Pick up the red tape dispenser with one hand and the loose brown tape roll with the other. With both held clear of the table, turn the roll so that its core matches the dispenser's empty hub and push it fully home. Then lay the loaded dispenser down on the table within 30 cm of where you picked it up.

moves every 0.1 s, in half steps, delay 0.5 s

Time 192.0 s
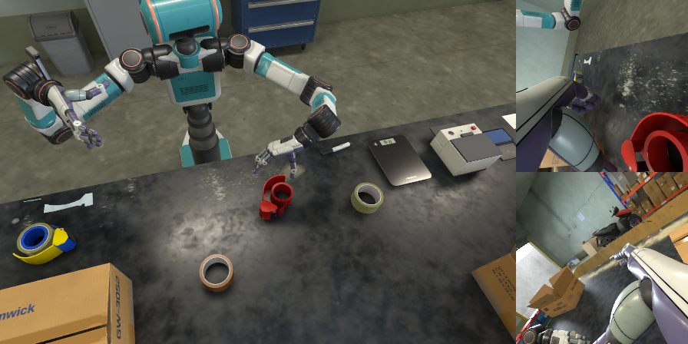C557 R412630378597515518518502402093t515463605i521630599m504632603r487632599l468624577e330696421 L514700384486587453598506480093t515510622i521397619m504395623r487394619l472398598e554693469

hold
hold
hold
hold
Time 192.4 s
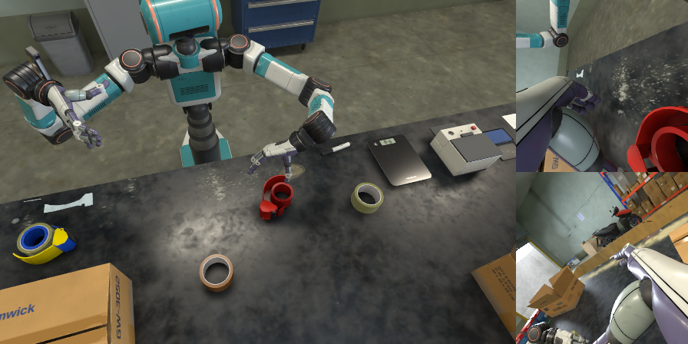C557 R412630378597515518518502402093t515463605i521630599m504632603r487632599l468624577e330696421 L511701382482585451594501466093t515510622i521397619m504395623r487394619l472398598e552692466

hold
R505504493498496505500t500502501i500498502m500497502r500498502l501498503 Lt500498500i500502501m500502500r500502500l500501501
R514512484494492513500t500505503i500494505m500494505r500494505l502496506 L501502503t500495500i500505502m500506500r500506500l500504502
R524524471489486519500t500509506i500491508m500491508r500491508l503493509 L502504501t500491500i500508502m500509500r500509500l500506503
R531532459486480527500t500509508i500490509m500489509r500489509l503492509 L500506500t500490500i500509503m500510500r500510500l500508504
R537538451483476534500t500512508i500490509m500489509r500489509l502491509 L500508500t500489500i500510502m500511500r500510500
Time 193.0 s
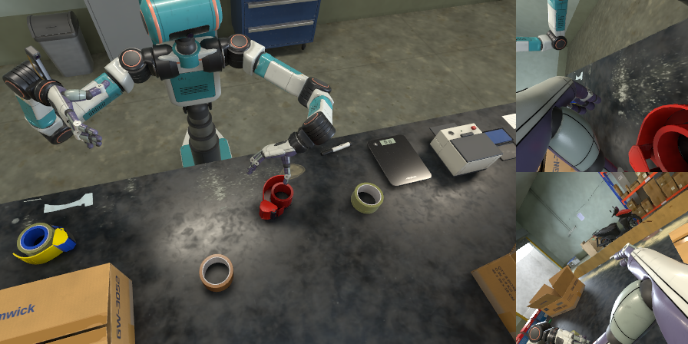C557 R412630378597515518518502402093t515463605i521630599m504632603r487632599l468624577e330696421 L510702382481585450593500464093t515510622i521397619m504395623r487394619l472398598e552692466

R543542447481474538500t500511506i500489508m500489508r500489508l501491509 L499508502t500489500m500511500r500511500l501505502
R545546448479472539500t500511506i500489508m500489508r500489507l500491508 L499508502t500490500i500508501m500506500r500510500l501506502
R543550447475472537500t500507504i500489507m500489507r500489507l500490507 L500508500t500498500i500507501m500505500r500504500l500503501
R542552449472474534500t500504502i500489506m500488505r500489505l500491506 L500508500t500501500m500504500r500503500l500503501
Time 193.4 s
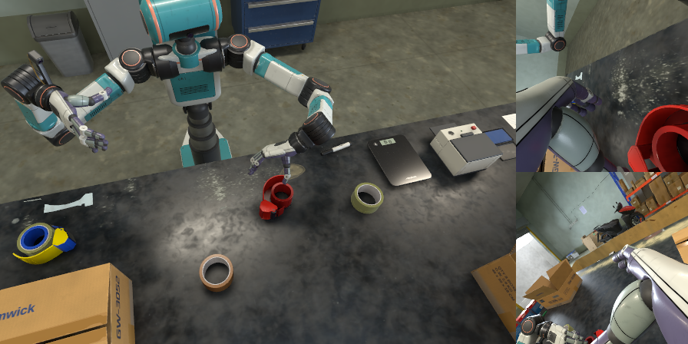C557 R415634375594525523524499403093t515467608i521625603m504627608r487627604l470620582e334694418 L511702382481585450593500464089t515505622i521401621m504400623r488400620l472402600e552692466

R544552450470474533500t500503500i500489504m500488502r500489503l501491505 L499506502t500501500i500502500m500503500l500500501
R544554450468474532500t500504502i500489504m500489501r500489501l501493504 L499506502t500498500
R546556450467474529500t500507502i500491502m500489500r500489500 L500508500t500499500i500497500m500501500l500501500
R544560450466474527500t500509502m500489500r500489500l500497502 L500508500t500491499i500503500m500503499l500503501
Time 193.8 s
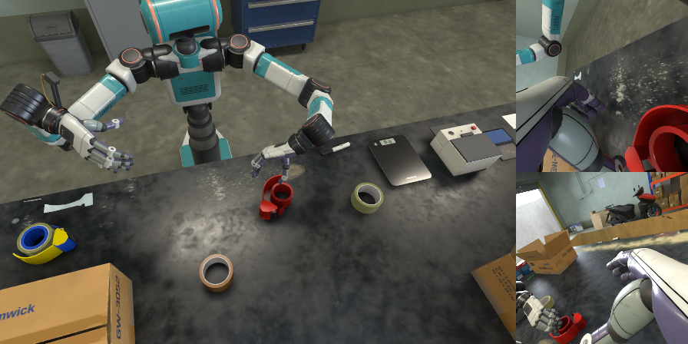C557 R424646363575556536547495412093t515482619i521611615m504611620r487612616l471607595e351686407 L511704382481585450593500464063t515491622i521413623m504413623r488415620l472411604e552693466

R543562451463474525500t500510501i500495501m500489500r500490500l500496502 L499508502t500499500i500501500m500501500l500501500
R543564453460474522500t500509500i500493501m500489500r500489500l500494502 L499508502t500495500i500501500m500501500l500502501
R543566453459472519500t500509500i500491501m500489500r500489500l500492503 L500508500t500502500m500498500
R543568453460472517500t500510500i500490501m500495500r500490500l500491503 L500508500m500499500
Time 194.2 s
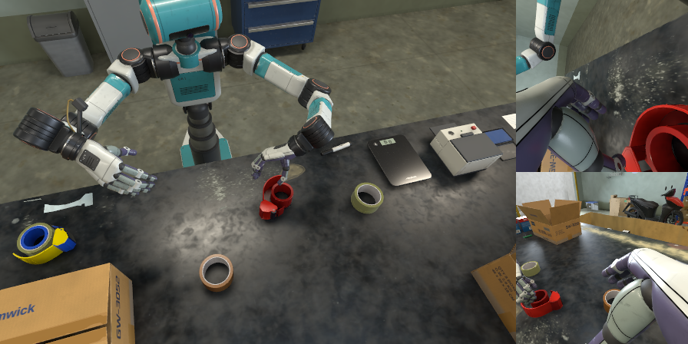C557 R432657352553577535564491423093t515487620i521599621m504599623r487599620l472598600e362682403 L511706382481585450593500464060t515491622i521417623m504416623r488416620l472411604e552694467

R543570453459474514500t500511500i500492501m500495500r500496500l500495502 L499508502
R541572452458474512500t500511500i500494500m500497500r500497500l500494502 L501506503
R540576454457472509500t500510500i500497500l500498501 L499506502
R540578454456472507500t500509500i500500499l500496501 L500508500
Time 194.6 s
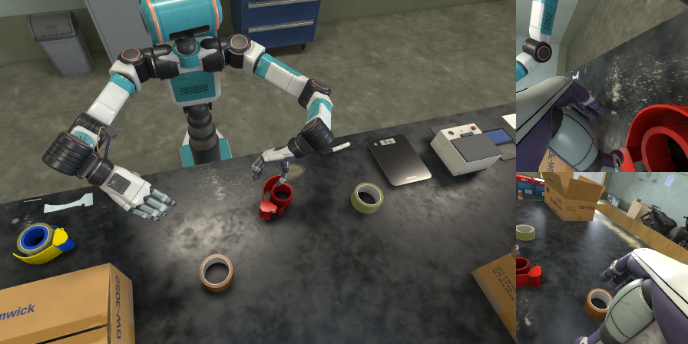C557 R441671341531593521580486442075t515498622i521591622m504585623r488586620l472592603e374679400 L511708382481585450593500464055t515487622i521417623m504418623r488416620l472414605e552695467

R538578453457474503500t500502500i500498500l500496501 L500508500
R534574458460476502500t500502500i500497500 L499508502
R530568463462478501500t500501500 L499506502
R523548473471484500500t501507499i500496500m500497500 L500504500
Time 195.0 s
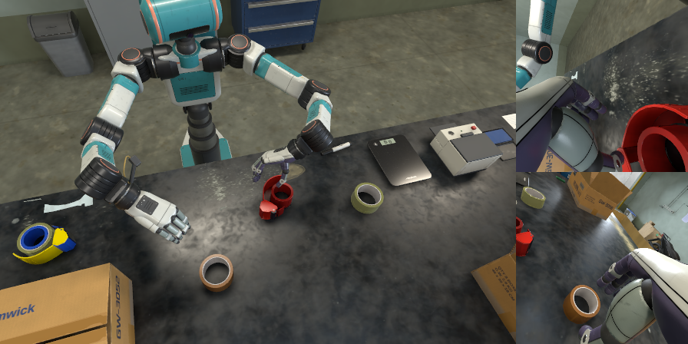C557 R451690328518598493593481468051t515512622i521579623m504577623r488577620l472583606e385684399 L511710382481585450593500464057t515488622i521416623m504417623r488416620l472415606e552696468

R514530482482490501500t500501500i500499500m500499500
R506512492491494500500i500501500 L499500502
Rt499498500m500501500
Ri500501500
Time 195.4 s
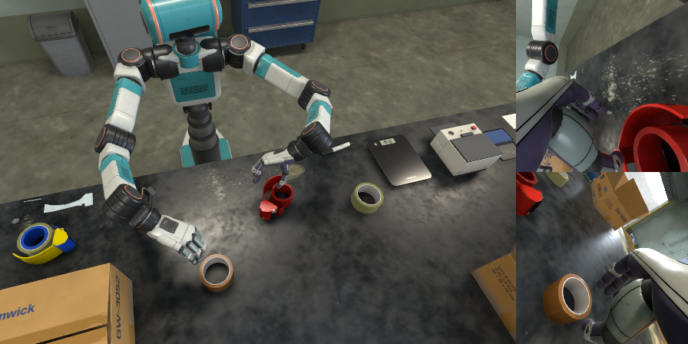C557 R458705318519593469597478491045t515517622i521577623m504577623r488577620l472579607e390690400 L511712382481585451593500464057t515488622i521416623m504417623r488416620l472415606e552697468

hold
hold
hold
hold
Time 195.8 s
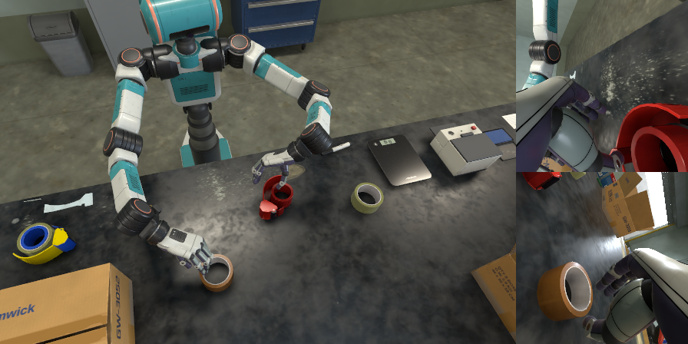C557 R462712313522588458597478503040t515520622i521575623m504575623r488577620l472579607e394693400 L511713382481585451593500464057t515488622i521416623m504417623r488416620l472415606e552697468

R499498502 L499498502
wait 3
R501508503 L503504503
R500518504 L506514507
R500530504 L508526508
R503536503 L508534508
R501542503e492520503 L504538506e507510514
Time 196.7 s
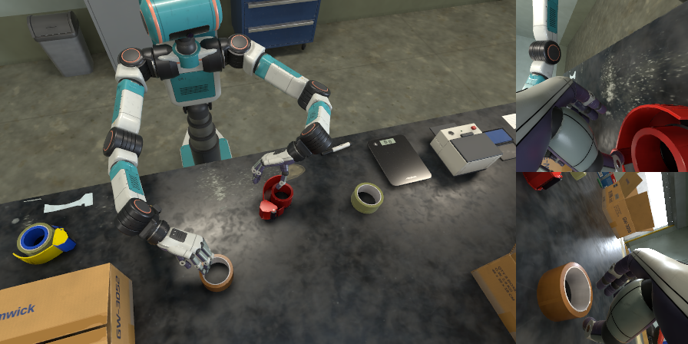C557 R462712313522588458597478504042t515519622i521576623m504576623r488577620l472579607e394693400 L511713382481585450593500464057t515488622i521416623m504417623r488416620l472415606e553697468

R501540503 L501538503
R497534501 L499530502
R500526500 L501524503
R500514500 L502516501
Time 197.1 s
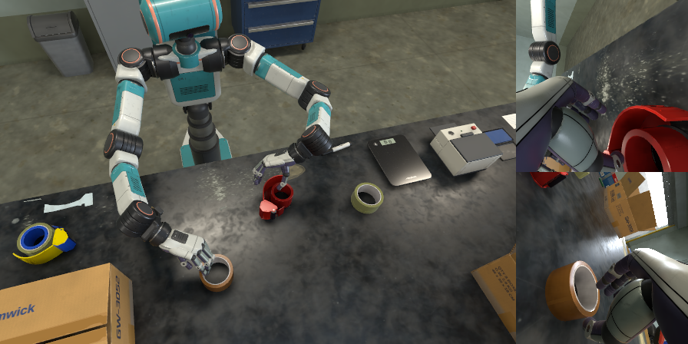C557 R462719314521588458597478503042t515519622i521576623m504576623r488577620l472579607e393697401 L512718384481585450593500464057t515488622i521416623m504417623r488416620l472415606e553700471

R499508502 L500508500
hold
L499500502
hold
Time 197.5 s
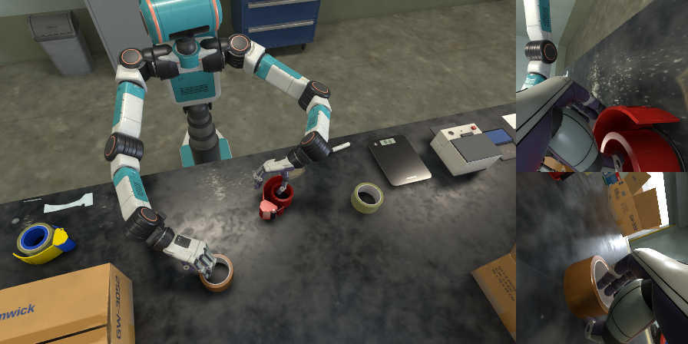C557 R462726314522588458597478504042t515519622i521576623m504576623r488577620l472579607e392701401 L512725384481585451593500464057t515488622i521416623m504417623r488416620l472415606e554702472

hold
R500492500
R500480500
R501466503
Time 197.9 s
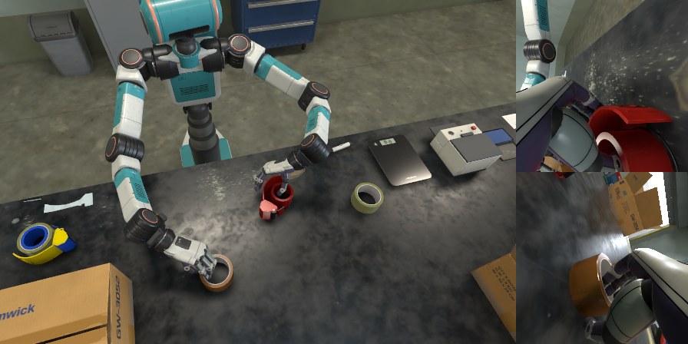C557 R462727314522588458597478504042t515519622i521576623m504576623r488577620l472579607e392702402 L512726384481585450593500464057t515488622i521416623m504417623r488416620l472415606e554702472

R501454503
R502446501499500502500
R503446503
R505456504
R505472502 L500500500
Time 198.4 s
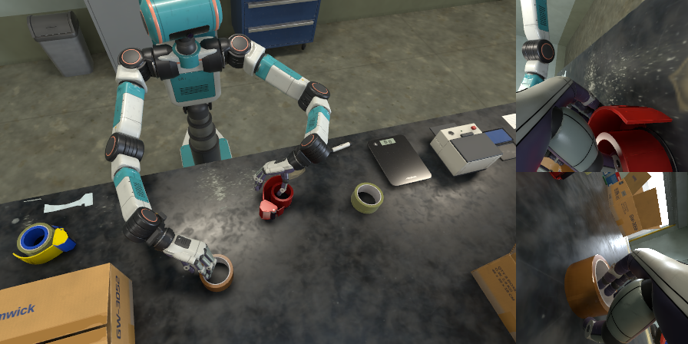C557 R462725314522588458597478504042t515519622i521576623m504576623r488577620l472579607e392700401 L512726384481585450593500464057t515488622i521416623m504417623r488416620l472415606e554702472

R504484500 L500500500
R503494499
hold
hold
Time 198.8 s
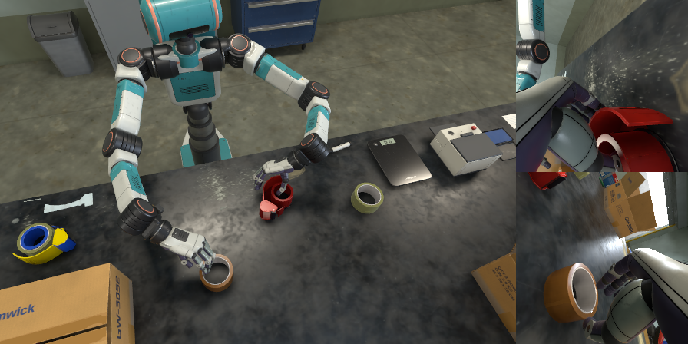C557 R462714315521588457598478503042t515519622i521576623m504576623r488577620l472579607e392695401 L512726384481585450593500464057t515488622i521416623m504417623r488416620l472415606e554702473

R497508503
R495518502
R494532499
R494540499
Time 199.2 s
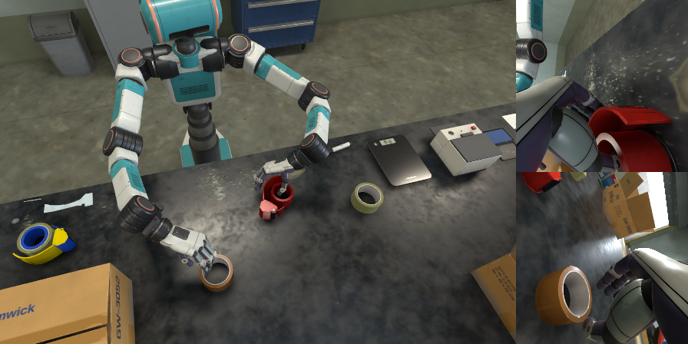C557 R463711315521588457598479504042t515519622i521576623m504576623r488577620l472579607e394693400 L512726384481585450593500464057t515488622i521416623m504417623r488416620l472415606e554702473

R496544500
R497542501 L500498500
R500534500
R500526500
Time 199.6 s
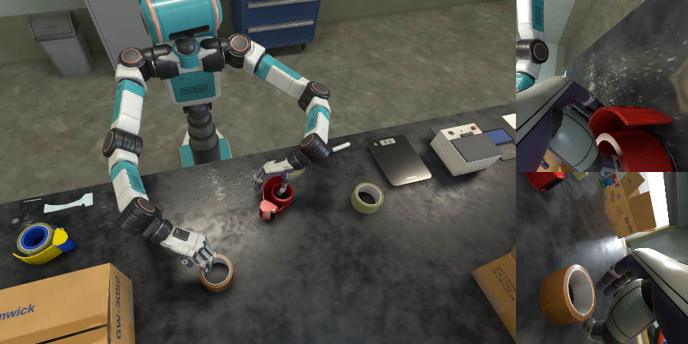C557 R463715314521588457598479504042t515519622i521576623m504576623r488577620l472579607e393695400 L512726384481585450593500464057t515488622i521416623m504417623r488416620l472415606e554703472

R499518502
R499512502
hold
hold
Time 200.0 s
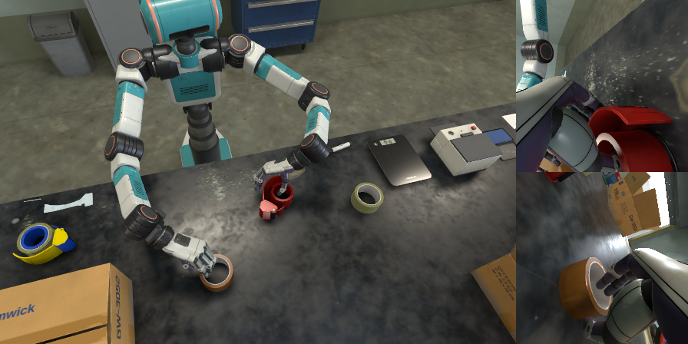C557 R462724314521588457598479504042t515519622i521576623m504576623r488577620l472579607e392699401 L512726384481585451593500464057t515488622i521416623m504417623r488416620l472415606e554703472

hold
hold
R500490500
R500480500
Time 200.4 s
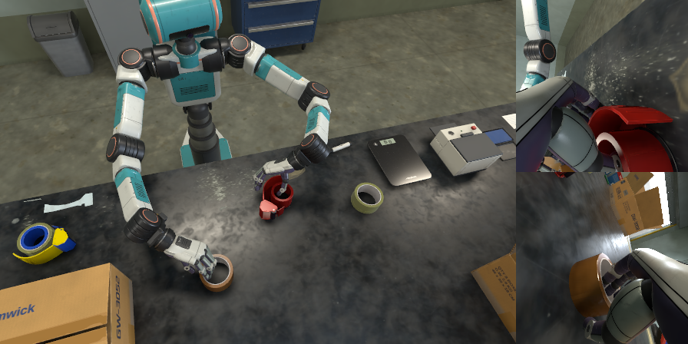C557 R462728314521588457598479504042t515519622i521576623m504576623r488577620l472579607e392702402 L512726384481585451593500464057t515488622i521416623m504417623r488416620l472415606e554702472

R499466502
R499454502
R502446501
R504446502501500498500
R505458502
R504470502
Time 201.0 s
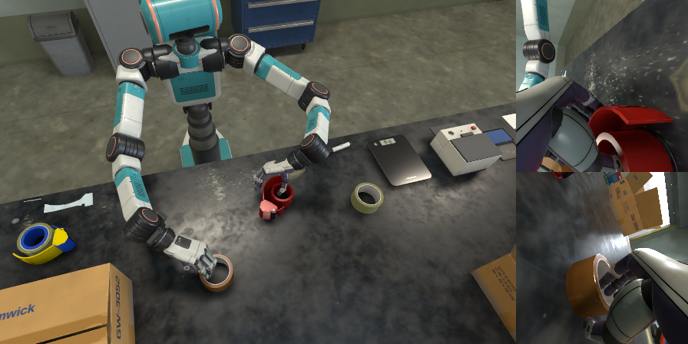C557 R462725314521588457598478504042t515519622i521576623m504576623r488577620l472579607e393701401 L512726384481585450593500464057t515488622i521416623m504417623r488416620l472415606e554702472

R502484501
hold
hold
R499510502498500499500
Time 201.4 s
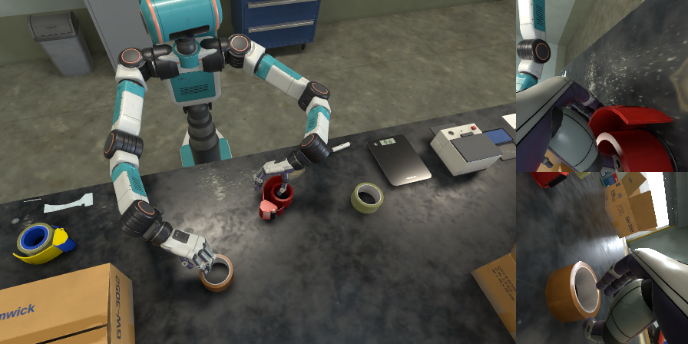C557 R463715314521588458597478504042t515519622i521576623m504576623r488577620l472579607e393695401 L512726384481585450593500464057t515488622i521416623m504417623r488416620l472415606e554702472

R497520501e490512498
R495534498e491514500
R496540498
R497546501
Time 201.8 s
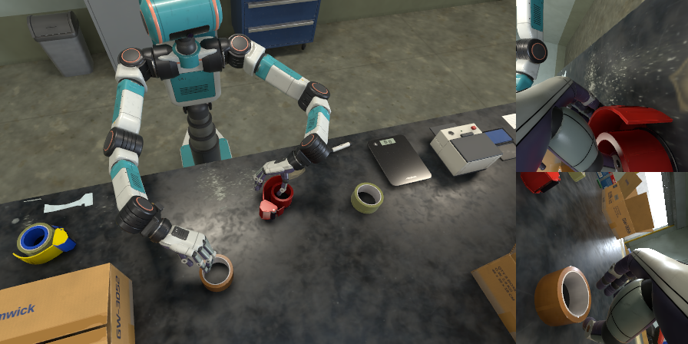C557 R463711314522588458597478503042t515519622i521576623m504576623r488577620l472579607e394693400 L512726384481585450593500464057t515488622i521416623m504417623r488416620l472415606e554702472

R498542499
R498534499
R499526502
R499518502
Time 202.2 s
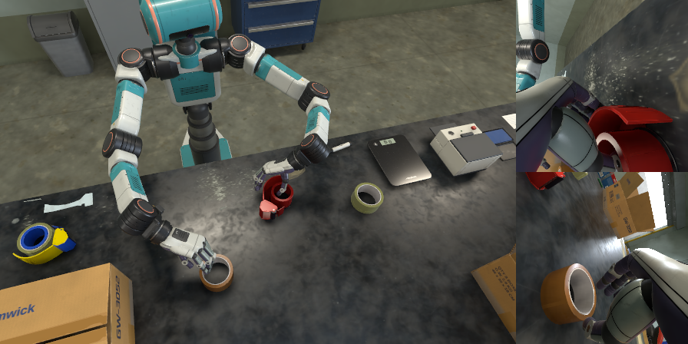C557 R463715314522588457597478504042t515519622i521576623m504576623r488577620l472579607e392695400 L512726384481585451593500464057t515488622i521416623m504417623r488416620l472415606e554703472

R500510500
R500504500
hold
hold
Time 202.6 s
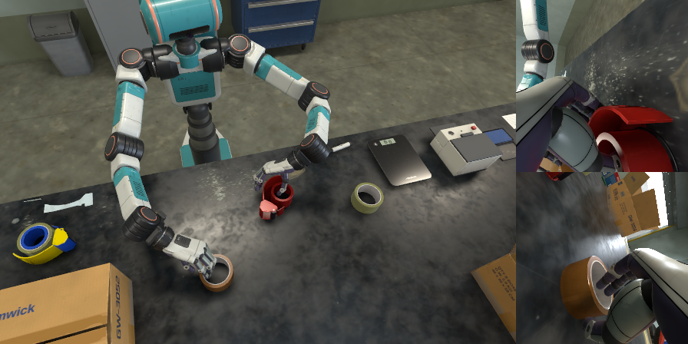C557 R462725314522588457597478504042t515519622i521576623m504576623r488577620l472579607e392700401 L512726384481585450593500464057t515488622i521416623m504417623r488416620l472415606e554703472

R499490502
R499480502
R500464500
R500454500
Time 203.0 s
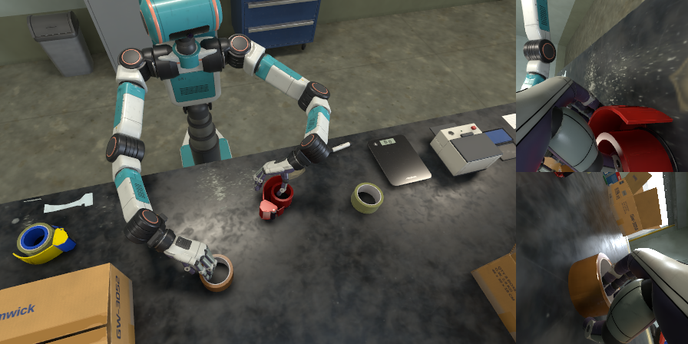C557 R462728314522588457597477504042t515519622i521576623m504576623r488577620l472579607e392702402 L512726384481585450593500464057t515488622i521416623m504417623r488416620l472415606e554703472

R503446503
R503446503501500503500
R503456503
R505470504
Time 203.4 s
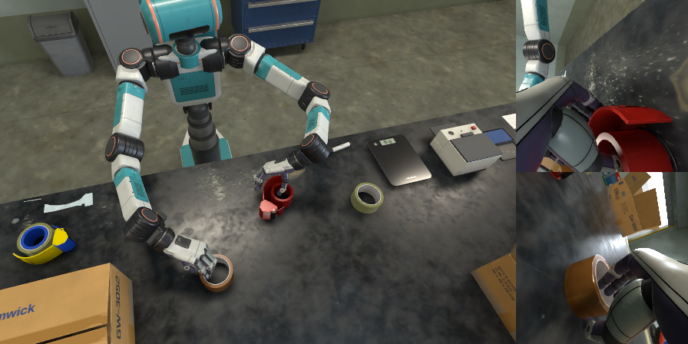C557 R462725314522588457597478504042t515519622i521576623m504576623r488577620l472579607e392701401 L512726384481585450593500464057t515488622i521416623m504417623r488416620l472415606e554703472

hold
R500494500
hold
hold
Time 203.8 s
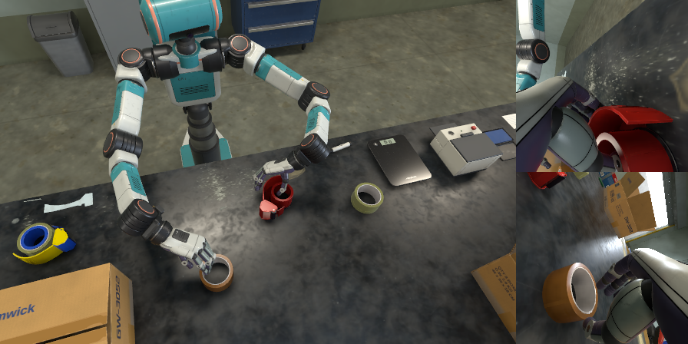C557 R463713315521588457598479504042t515519622i521576623m504576623r488577620l472579607e393694400 L512726384481585450593500464057t515488622i521416623m504417623r488416620l472415606e554702472

R499508502
R497520501
R496534498
R496542498
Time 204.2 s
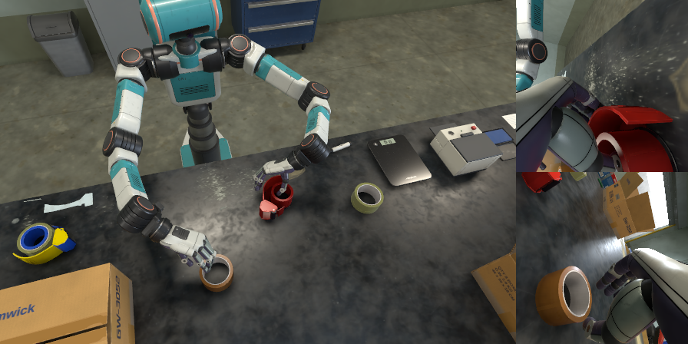C557 R463711315521588457598479503042t515519622i521576623m504576623r488577620l472579607e393693400 L512726384481585451593500464057t515488622i521416623m504417623r488416620l472415606e554703472

R497544501
R497542501
R498534499
R500526500
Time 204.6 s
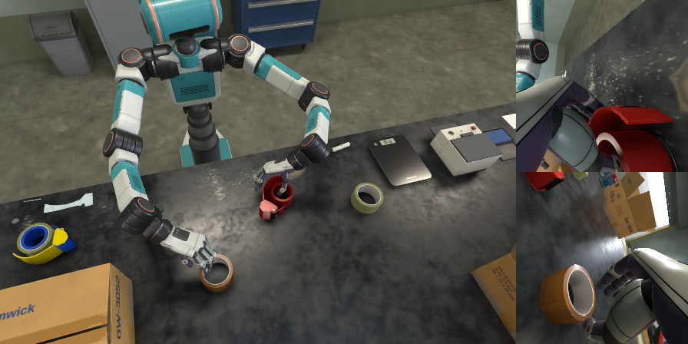C557 R463714315521588457598479504042t515519622i521576623m504576623r488577620l472579607e393694400 L512726384481585450593500464057t515488622i521416623m504417623r488416620l472415606e554703472

R499516502
R499510502
R500504500
hold
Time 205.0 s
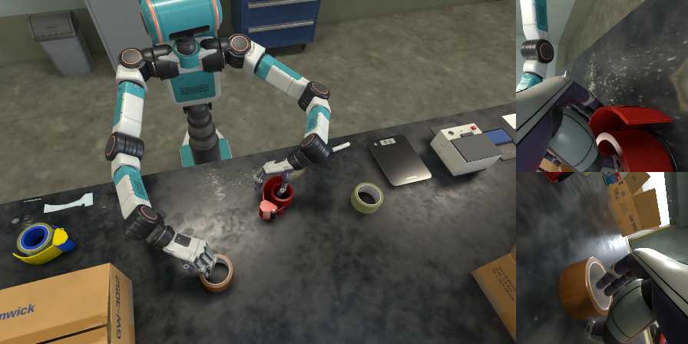C557 R462724314521588458598479503042t515519622i521576623m504576623r488577620l472579607e393699401 L512726384481585451593500464057t515488622i521416623m504417623r488416620l472415606e554703472

hold
hold
Rt500502500i500498500m500497500r500497500l500498500 Lt500499500i500499500m500502500r500501500l500502500
Rt500505500i500495500m500494500r500494500l500495501 Lt500496500i500502500m500505500r500505500l500505501
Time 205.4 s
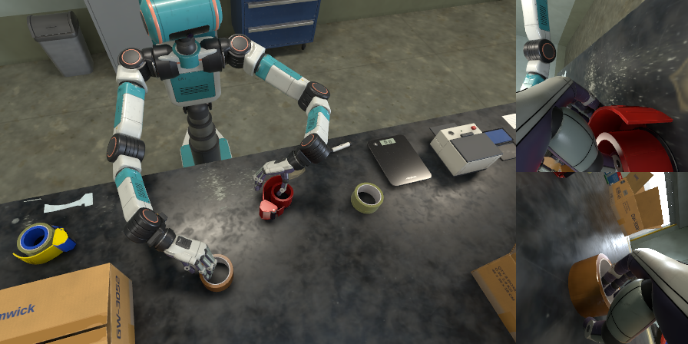C557 R462728314521588457598478503042t515519622i521576623m504576623r488577620l472579607e393702402 L512726384481585450593500464057t515488622i521416623m504417623r488416620l472415606e554703472

Ri500495500r500494500l500495501 Lt500496500l500503501
Rt500505500i500495500m500494500r500494500l500493500 Lt500496500m500505500r500505500l500499500
Rt500504500i500495500m500494500r500494500 Li500502500m500505500r500505500l500501500
Rt500504500i500495500m500494500r500494500l501496500 Lt500498500m500505500r500505500l500503501
Rt500504500i500494500m500494500r500493500l500495500 Lt500498500i500502500m500505500r500506500
Rt500504500i500494500m500494500r500493499l500494500 Lt500498500m500505500r500506500l500501500
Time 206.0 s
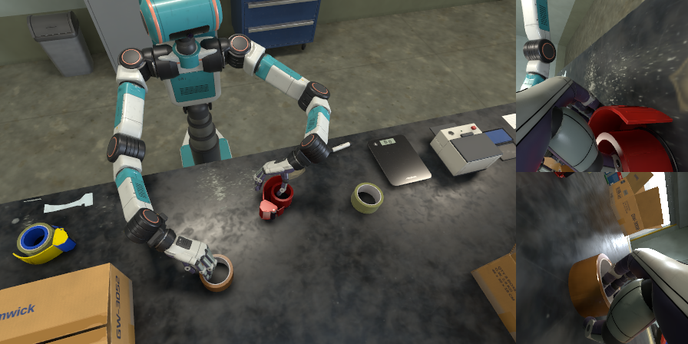C557 R462727314521588457598479504038t515521622i521574623m504573623r488574620l472576607e393702402 L512726384481585450593500464055t515487622i521416623m504418623r488417620l472417606e554703472

Rt500504500i500494499m500494500r500499499l500495500 Lt500497500m500505500r500506500l500503501
Rt500505500i500495499m500494500l500495500 Li500501500m500505500r500506500l500505501
Rt500505500i500496499m500494500 Lt499496500m500505500r500506500
Rt500501500i500503501m500494500l500496500 Lt499496500i500501500m500505500r500506500l501505500
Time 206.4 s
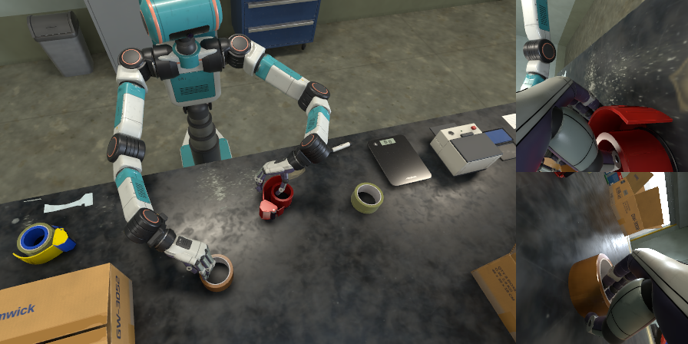C557 R462727314521588457598479504026t515526622i521568623m504565623r488566620l472569608e393702402 L512726384481585450593500464046t515483622i521419623m504425623r488424620l472419606e554703472

Rt500502499m500499499r500501500l500495500 Lt500499500m499500500r500506500l501505500
Rt502520492i499493498m500495497r500499500 Lt500501500m500499500r500501500l500505500
Rt505534483i499482495m501491495r500497499 Li500502500l500506500
R499498502501500498500t503525489i500487497m501491496 Ll500506500
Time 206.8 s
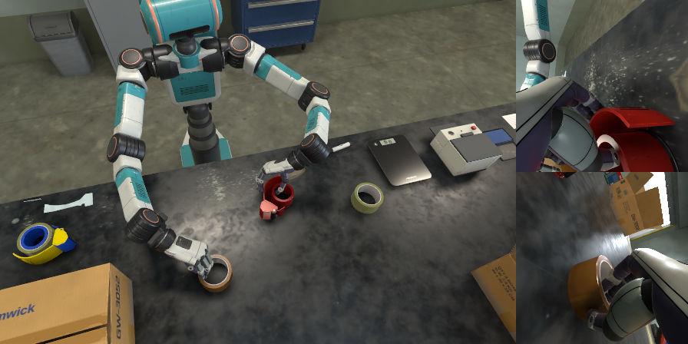C557 R462727314521588457598479504014t515530622i521561622m504558623r488563619l472563608e393702402 L512726384481585450593500464040t516481622i521420623m504431623r488431620l472423607e554703472

Rt503524489m501490495r500496499 Lt500499500l500505500
Rt503529485i500491497m500488494 Li500503500l500505500
Rt504532482i499490496 Li500506500l500504500
Rt504535481i499486495m500485493l501499500 Li500508500l500504500
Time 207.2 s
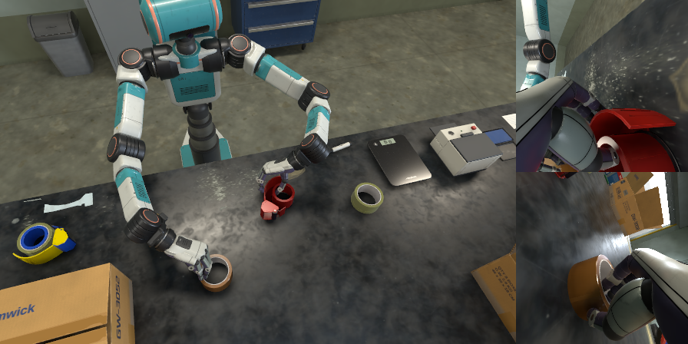C557 R462727314521588457598479504011t515533622i521562623m504556623r487564619l472558608e393702402 L512726384481585450593500464039t515481622i521421623m504432623r487436620l473429608e554703472

Rr501497499l500496499 Li500508500l500504500
Rt503534482m500484493 Li500508500l500504500
Li500508500l500504500
Lt500496499i500504499m500501499r500502499l500499500
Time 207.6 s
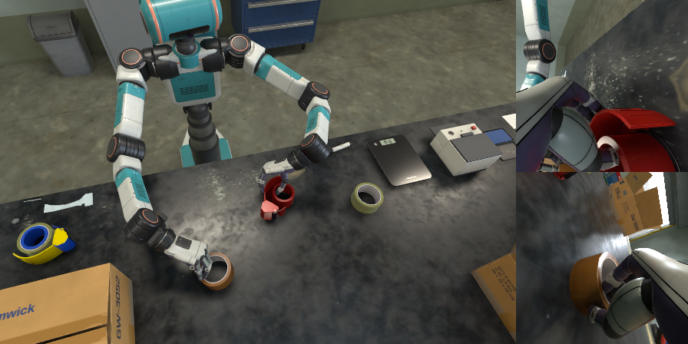C557 R462727314521588458597478503006t516535621i521556622m505555623r487562619l472557608e393702402 L512726384481585450593500464039t515481622i521423623m504431623r488435620l472436608e554703472

Lt502476494i499512498m500507498r500504499l500495500
Lt505458483i499521494m500512496r500506498
Lt507449473i499529490m500514495r501507498
R499496502t502535481i499488496m497484492r500498500 L499494502i499529489
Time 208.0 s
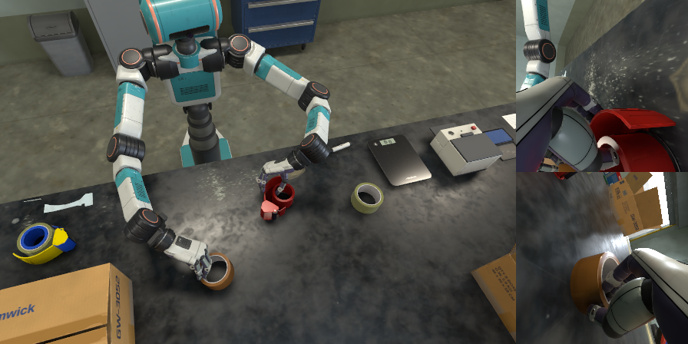C557 R462727314521588458597478503005t517535622i521556621m508554623r488561618l472553607e393702402 L512726384481585450593500464034t515481622i521432623m504431623r488435620l472441608e554703472

R498490504 L497488501500498500500t506451473i499532488m501515494r501508498l500502500
R488482517499496502500e470500498 L490482502500490500500i500533488m501516494
R476476533498492505500m502486493r500498500e450508500 L481478503498482499500
R460476555499488508500t504538478i500486495r500498500 L468478503498470499500
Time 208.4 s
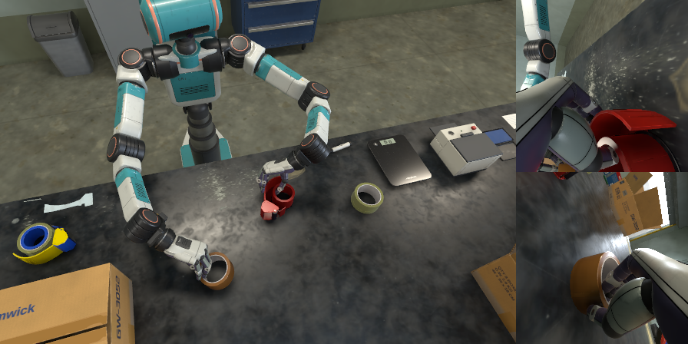C557 R462727314521588458597478503005t517535622i521556621m509554623r488561618l472553606e393702402 L512726384481585450593500464029t515478622i521434623m504434622r487437619l472438608e554703472

R451480572500484511500t504541474i500483494m503485492r500497499 L459480504500460500500
R441484583499482513500t505544470i499481492m500482489r500495499 L454486506500454500500
R438488591499480513500t505546468m500481489r500495498 L452488505498452499500
R437492592498478514500t505547467m502482490 L452492505498452499500
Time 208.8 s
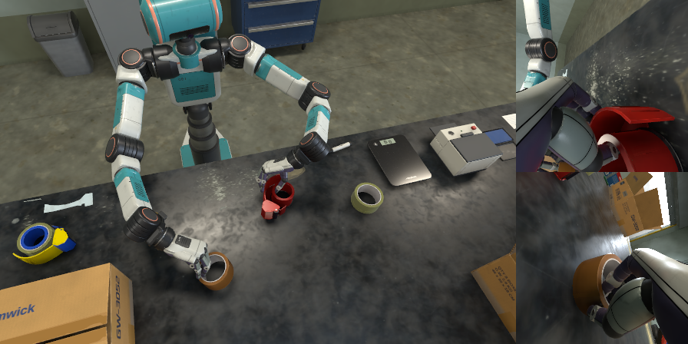C557 R462726316521588458598479505004t516535622i520556621m502553623r488559618l472553607e390702401 L512725384483585450595500467028t517477622i521433623m504434623r488438620l472439608e554702473

R437494592498478514500 L450494504499452502500t502452473r501507498
R437498592498478514500 L450498504499452502500e496492485
R438502591498480514500e422498533 L448502503499452502500e490496474
R439506589499480513500 L451506502500452500500
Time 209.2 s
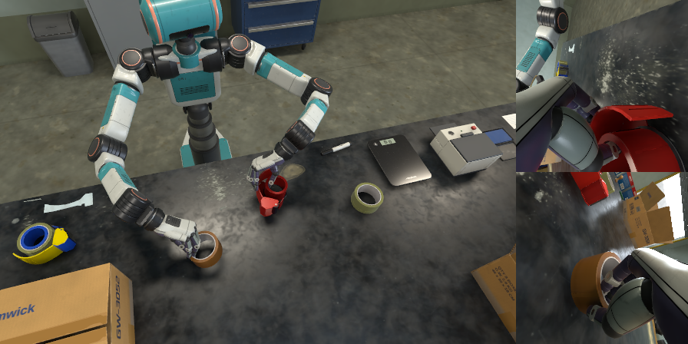C557 R451722330518589458598487515004t517535622i524555621m503553623r488559619l472553607e373707404 L504721384498585448600499495028t518477622i520433623m503435623r487438619l472440608e557701477

R440508585497480512500 L453508503500452500500
R451512570498484510500 L458512501498456499500
R464512552499488508500 L464512502497462501500
R480514530500492504500 L475514502497474501500t502452473r501508497
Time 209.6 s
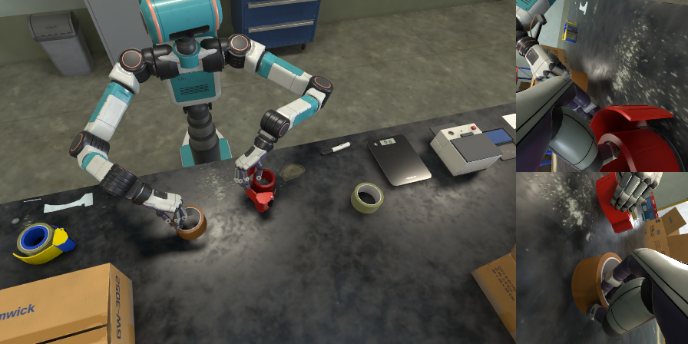C557 R437721351515590458595499531004t517535622i523556621m504553623r488559618l472553607e355710410 L494720385517585450595499532028t517477622i520433623m503435623r488438620l472440608e557699476

R490516513 L485516500500486500500
R496512505 L494512499
R497506501500500500500t504546468m501481489 L498508499
hold
